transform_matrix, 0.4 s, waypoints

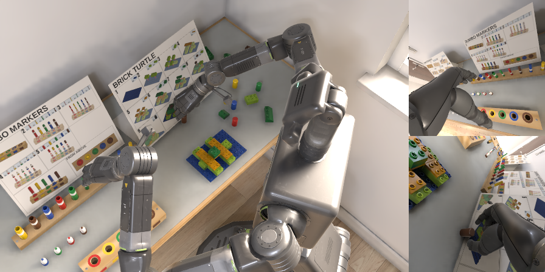R 425 -325 52, 26 -13 -96, 45 89 0, 25, tips 15 19 124, 15 75 126, 6 44 74, -10 40 66, -22 39 60. L 470 135 336, 0 0 -100, -100 0 0, 96, tips 15 12 123, 21 -106 124, 4 -106 125, -13 -107 122, -28 -104 102. Base. Camera 92 596 1455, 14 -51 -85, -95 -32 4
right matrix: -0.854 0.450 0.262 0.425 0.431 0.893 -0.130 -0.325 -0.293 0.002 -0.956 0.052; gripper: 0.025; thumb: 0.015 0.019 0.124; index: 0.015 0.075 0.126; middle: 0.006 0.044 0.074; ring: -0.010 0.040 0.066; little: -0.022 0.039 0.060
left matrix: 0.000 -1.000 -0.002 0.470 -1.000 0.000 0.001 0.135 -0.001 0.002 -1.000 0.336; gripper: 0.096; thumb: 0.015 0.012 0.123; index: 0.021 -0.106 0.124; middle: 0.004 -0.106 0.125; ring: -0.013 -0.107 0.122; little: -0.028 -0.104 0.102
base: 0.000 0.000 0.000

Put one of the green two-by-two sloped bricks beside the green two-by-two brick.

right matrix: -0.853 0.451 0.263 0.425 0.431 0.893 -0.131 -0.325 -0.294 0.002 -0.956 0.032; index: 0.015 0.074 0.126
left matrix: 0.000 -1.000 -0.002 0.470 -1.000 0.000 0.000 0.135 0.000 0.002 -1.000 0.336
